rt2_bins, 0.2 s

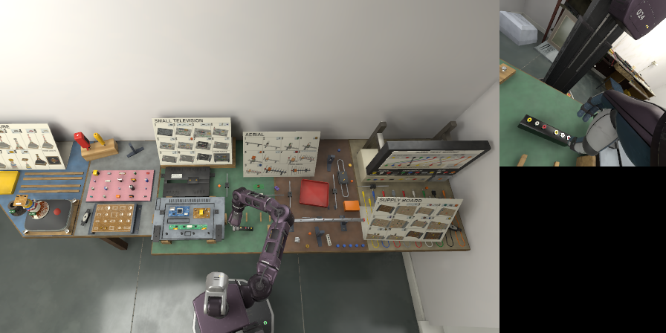R 421 -191 859, 0 0 -100, -81 59 0, 34, tips 13 16 104, 20 62 105, 5 63 106, -8 34 56, -18 33 50. Base. Camera -11 -77 2472, 40 -16 -90, -34 -94 1

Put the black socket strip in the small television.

0 123 117 122 129 128 153 148 128 128 128 128 128 128 128 128 128 128 128 128 128 128 128 128 128 128
